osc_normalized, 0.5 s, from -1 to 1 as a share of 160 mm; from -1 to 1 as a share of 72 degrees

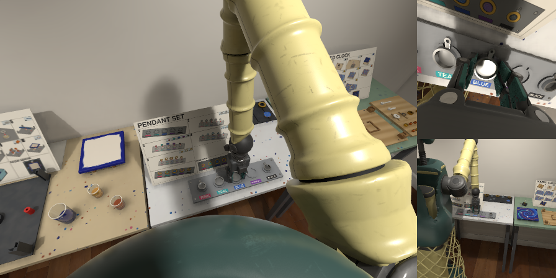R 496 -258 856, -2 -2 -100, 1 -100 2, 47. Base. Head -16 51. Camera 123 -22 1636, 60 -17 -78, -28 -96 0

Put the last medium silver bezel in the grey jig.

[0.000, -0.001, 0.015, 0.000, 0.000, 0.000, -0.11, 0.000, 0.000, 0.000, 0.000, 0.000]
